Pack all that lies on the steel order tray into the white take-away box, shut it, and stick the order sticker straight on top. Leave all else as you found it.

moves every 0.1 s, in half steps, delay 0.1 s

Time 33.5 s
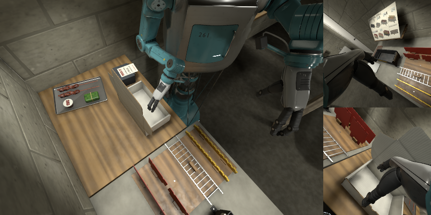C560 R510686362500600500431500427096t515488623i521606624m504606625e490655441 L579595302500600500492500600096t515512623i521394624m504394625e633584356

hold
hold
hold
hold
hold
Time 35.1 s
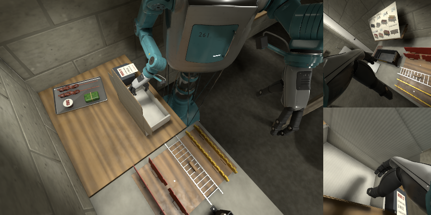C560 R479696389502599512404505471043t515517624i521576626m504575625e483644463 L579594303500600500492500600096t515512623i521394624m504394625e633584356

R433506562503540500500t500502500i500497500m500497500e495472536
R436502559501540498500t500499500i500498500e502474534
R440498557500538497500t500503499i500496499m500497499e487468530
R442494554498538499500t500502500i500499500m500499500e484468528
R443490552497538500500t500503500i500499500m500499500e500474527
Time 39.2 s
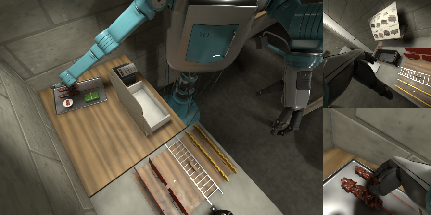C560 R371718405481598492463500593032t515523624i521571625m504570624e448633410 L580594303500600500492500600096t515512623i521394624m504394625e633584356

hold
Rt500502500i500498500m500499501
Rt500504500i500496500m500496501
Rt500504500i500496500
Rt500504500i500496500m500495500
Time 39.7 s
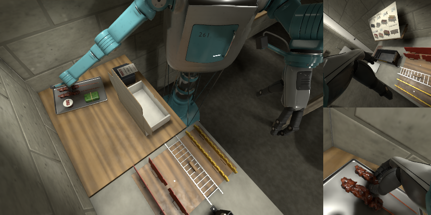C560 R371718406481598492463500593025t515526624i521568625m504565626e448633410 L579594303500600500492500600096t515512623i521394624m504394625e633584356

Rt500499500i500501500m500495500
Ri500501500m500495500
Rt500502500i500498500m500500499
Rt500509498i500494499m500499499
Rt501514497i500491498m500498499
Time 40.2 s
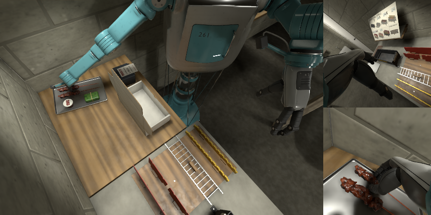C560 R371718406481598492463500593023t515527624i521566625m504563625e448633410 L579594303500600500492500600096t515512623i521394624m504394625e633584356

Rt501514497m500496499
R500496500i499492498m500495498
R499480502
R498460503i499491498
R506438509500498497500i500492498
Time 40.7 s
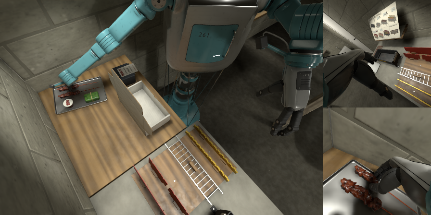C560 R371714406481598492463500593021t515528624i521565625m504563625e448635417 L579595302500600500492500600096t515512623i521394624m504394625e633584356

R516424515501496496500
R537426528499490492500
R559434542498482486500t501513497i500493498m500494499
R578448553501480486500
R589464552502482487500e546494605
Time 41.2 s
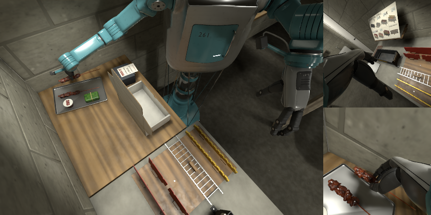C560 R384696414490599490453504588019t516529624i521564625m504562626e455637445 L579594303500600500492500600096t515512623i521394624m504394625e633584356

R597478548501484488500e552494594
R599486544503484490500e558494583
R602494544504486491500e562494574
R603498542504488491500e564490565
R605502536505486494500e566486559
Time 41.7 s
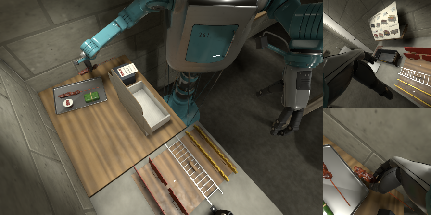C560 R414692427499600493440505580019t516529624i521564625m504562626e471634467 L579594303500600500492500600096t515512623i521394624m504394625e633584356

R607504528505482494500e566482555
R608504513505478496500e560482547
R610504497506472499500e551482538
R601504478506466499500
R589506464504464501500
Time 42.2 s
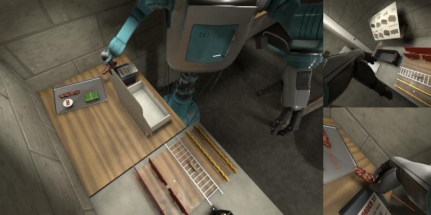C560 R440693428501600498424502565019t516529624i521564625m504562626e486630479 L579594303500600500492500600096t515512623i521394624m504394625e633584356

R578506453503462502500
R568506446502462504500e499508492
R560506440501462506500e482512484
R552506437501462506500e470516477
R546506435501462506500e472520471
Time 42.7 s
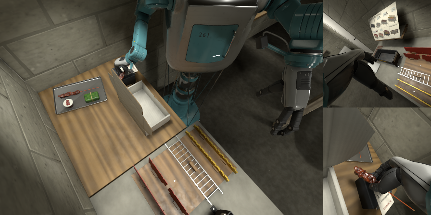C560 R459695411496600500405496531019t516529624i521564625m504562626e484633476 L579595303500600500492500600096t515512623i521394624m504394625e633584356

R545504434498462506500t500513496m501494497e480524467
R545504434498464506500e482526467
R544504435498464506500
R541502438495462506500
R540502440494462505500
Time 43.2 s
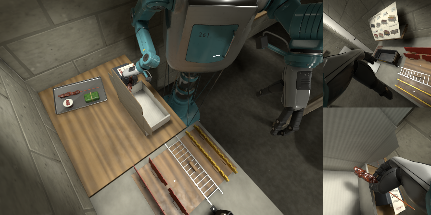C560 R469695395490599496400490500019t516529624i521564625m505562625e480639467 L579594303500600500492500600096t515512623i521394624m504394625e633584356

R537500440494462505500
R537500440494462505500e480514467
R536500442494464505500e477512468
R534498445491464506500e479508472
R530496447489464504500e475502476
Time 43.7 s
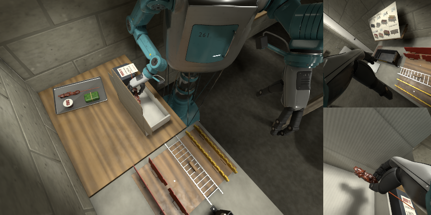C560 R479695379487598486407483467019t516529624i521564625m505562625e475643459 L579594302500600500492500600096t515512623i521394624m504394625e633584356

R528494449489462504500
R527494450488462503500
R524496451488464503500
R525498454487464500500
R524498455487466500500
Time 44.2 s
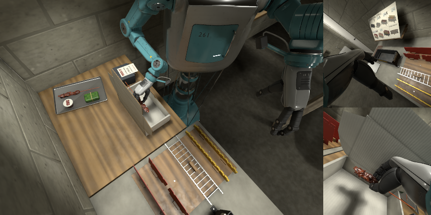C560 R486694365491595472424475440019t516529624i521564625m505562625e468642453 L579594303500600500492500600096t515512623i521394624m504394625e633584356

R520504460490470500500e469494474
R514512468492476501500e475494476
R509510482496486499500e485496486
R504504495498494499500
R500500500
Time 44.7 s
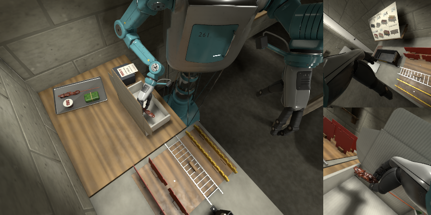C560 R490696358496594465436471429019t516529624i521564625m505562625e463641448 L579595303500600500492500600096t515512623i521394624m504394625e633584356

hold
R500500500
R500522500
R498548499
R500564497497502500500
R501572498
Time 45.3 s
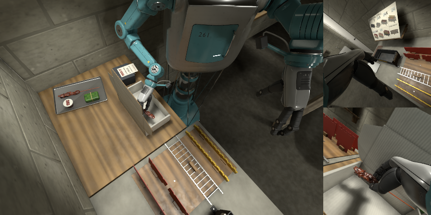C560 R489704357496593464436470429019t516529624i521564625m505562625e466644448 L579594303500600500492500600096t515512623i521394624m504394625e633584356

R502564501500500500500e517516488
R500548503
R499534502
R500524500
R500514500
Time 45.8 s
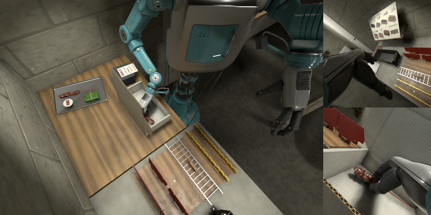C560 R489716357496593464436470429019t516529624i521564625m505562625e470647446 L579594303500600500492500600096t515512623i521394624m504394625e633584356

hold
R500500500
hold
Rt500511497i499495499m500495498
Rt500505499i500498499m500498499
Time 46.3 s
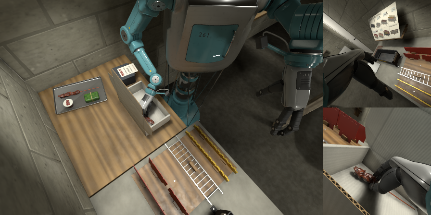C560 R490717357496593464436470429019t516529624i521564625m505562625e470647446 L579594303500600500492500600096t515512623i521394624m504394625e633584356

R500498500t500499500i500501500m500501500
Rt500499500m500501500
R500496500t500499500i500502500m500502500
R500482500t500498500i500502500m500502500
R500464500t500496500i500505500m500505500
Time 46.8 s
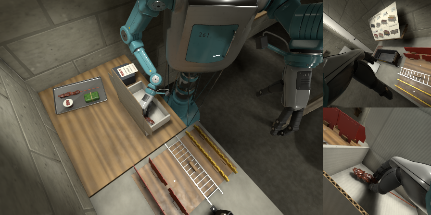C560 R490716357496593464436470429023t516527625i521566625m505564625e469647446 L579594303500600500492500600096t515512623i521394624m504394625e633584356

R500438500i500504500m500506500
R499416502e472478511
R493412510502508501500e475480514
R487424520504516501500
R480450533506526499500
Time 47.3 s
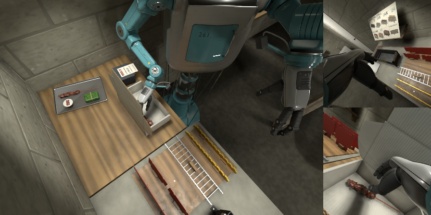C560 R488697359494594465433471431032t515523624i521570625m505570625e464642450 L579595303500600500492500600096t515512623i521394624m504394625e633584356

R478480543506534499500
R474500548507536500500
R471508548507538500500
R470510547507538500500e530504520
R471512548508538499500
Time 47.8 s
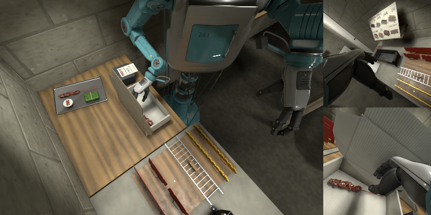C560 R481694371486596474415475454032t515523624i521570625m505571625e472643458 L579594303500600500492500600096t515512623i521394624m504394625e633584356

R468512549507538498500
R466510549507538498500
R463506550505538496500
R462504551505538496500e516492522
R456502552502538497500e512488521
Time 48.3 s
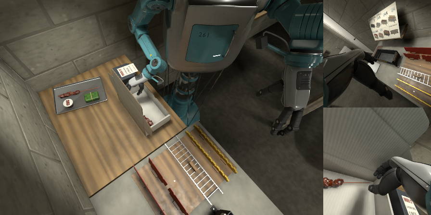C560 R472696385482597486403480485032t515523624i521570625m505571625e479642463 L579594303500600500492500600096t515512623i521394624m504394625e633584356

R452498554500538497500e511486526
R449496554500538497500e511486526
R448492553498538496500e511484526
R445490554498538496500e510482527
R442486557497536498500e508480526
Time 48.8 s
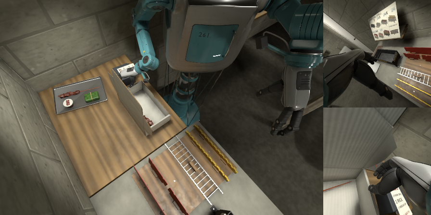C560 R459696400482598491403484520032t515523624i521570625m505571625e482637471 L579594303500600500492500600096t515512623i521394624m504394625e633584356

R440484557494536498500e508478526
R436482555493538500500e508478523
R433482552494538501500e507484518
R432484551494538501500e504490511
R429486544492538501500e499498502
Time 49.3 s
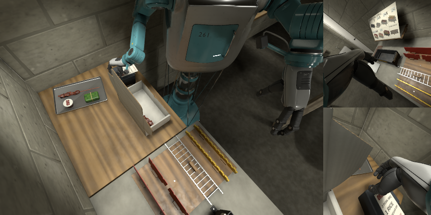C560 R442691415481598492416488553032t515523624i521570625m505571625e484632476 L579594303500600500492500600096t515512623i521394624m504394625e633584356

R424488538493536502500e493506492
R416494525493536502500e482516477
R409500512493536502500e469524462
R403508492494534501500e455532444
R402516474494530501500e444534428
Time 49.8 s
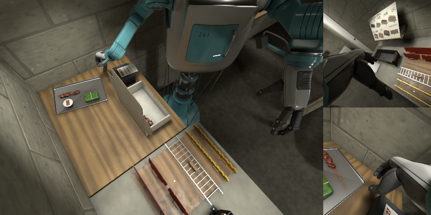C560 R419690422477597493439492579032t515523624i521570625m505571625e477637468 L579594303500600500492500600096t515512623i521394624m504394625e633584356

R404522458494526501500e438530416
R407524448494522501500e437522408
R410522440496520499500
R411522436498518499500
R414524431498514496500
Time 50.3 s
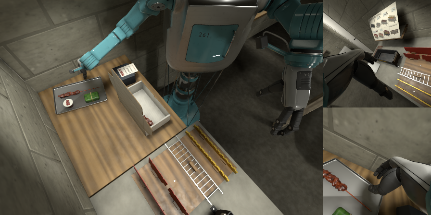C560 R391696408477597493461497592032t515523624i521570625m505571625e460642443 L579594303500600500492500600096t515512623i521394624m504394625e633584356

R418524429498512496500
R437528440498508496500
R457530458498504499500
R477526478500502500500
R490520493
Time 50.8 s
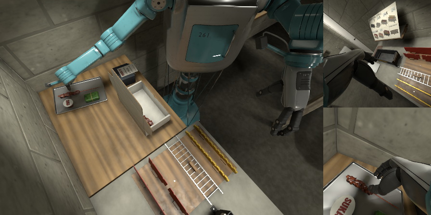C560 R377703396481598493468500595032t515523625i521570625m505571625e450637417 L579595302500600500492500600096t515512623i521394624m504394625e633584356

R497514498
hold
R500502500
R500502500
hold
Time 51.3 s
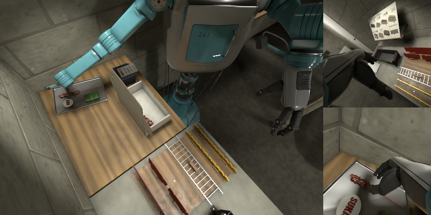C560 R376706395480598493468500595032t515523625i521570625m505571625e450637415 L579594303500600500492500600096t515512623i521394624m504394625e633584356

hold
R501520498
R500540497500498500500
R500546497
R500542497
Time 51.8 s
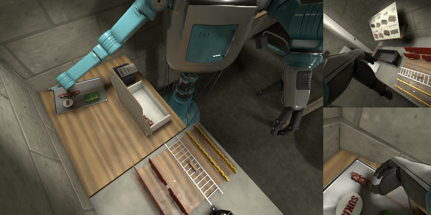C560 R376713395481598493467500594032t515523624i521570625m505571625e450636410 L579594303500600500492500600096t515512623i521394624m504394625e633584356

R498534499
R500524500
R502514501
R500504500
hold
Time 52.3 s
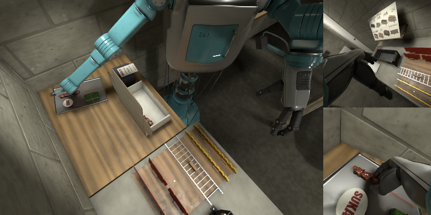C560 R376718395481598493467500594032t515523624i521570625m505570625e449632401 L579594303500600500492500600096t515512623i521394624m504394625e633584356

Rm499500500
Rt500504500i500498500m499497500
Rt500506500i500496500m500495500
Rm500495500
Rt500505500i500496500m500495500
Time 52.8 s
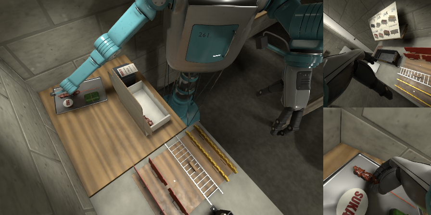C560 R376718395480598493467500594024t516527625i521568625m504566625e449632401 L579594303500600500492500600096t515512623i521394624m504394625e633584356

Rt499500500i500501500m500495500
Rt500501500i499500500m500499500
Rt500507498i499497499m500499499
Rt501512496i500493498m500498498
R500498500t501514496i500491498m500496498
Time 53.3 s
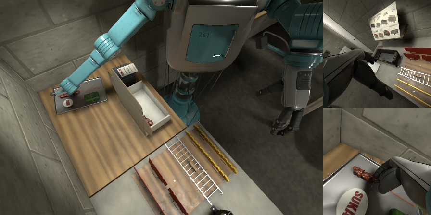C560 R376718395480598493467500594022t516529624i521567625m504565625e449632401 L579594303500600500492500600096t515512623i521394624m504394625e633584356

R501482498
R501460498
R507442508498496499500
R512432517500494497500
R527434538499488494500e507510610
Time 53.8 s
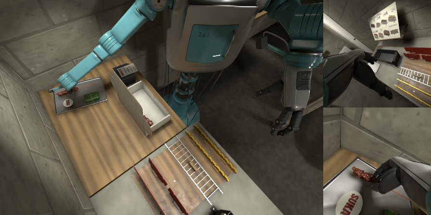C560 R378705397482598492464501593019t515531624i521566625m504564625e451638418 L579594303500600500492500600096t515512623i521394624m504394625e633584356

R542442561498482489500
R558454576500478487500
R571464576501480488500
R580474570503482490500
R585482564503484490500
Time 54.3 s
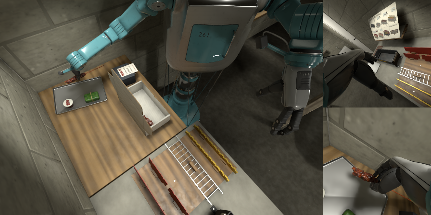C560 R395695414492599491449504586019t515531624i521566625m504564625e461639450 L579594303500600500492500600096t515512623i521394624m504394625e633584356

R591490558503486492500e558490586
R594494555503488492500e560484580
R597496550503488492500e564482571
R599498544505486494500e568480563
R603500532506482495500e565478556
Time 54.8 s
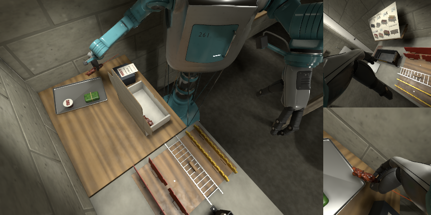C560 R420693428498600493439504579019t515531624i521566625m504564625e478635471 L579594303500600500492500600096t515512623i521394624m504394625e633584356

R604502518506478495500e561478548
R602504497505472496500e551480536
R596504475504466498500e536486522
R587504458503462502500e521496508
R575506446503462502500e507506498
